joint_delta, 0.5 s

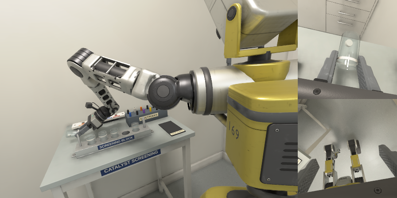R joints 136 33 -105 97 -51 97 -119, 384 -126 279, 0 0 -100, 0 -100 0, 110. L joints -22 117 -28 101 -115 84 147, 201 677 43, -47 75 -47, 85 53 0, 35. Torso joints 349. Base. Camera -318 195 346, 94 19 -27, 17 -98 -11

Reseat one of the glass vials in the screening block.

L299478658472435628566492 B500500500
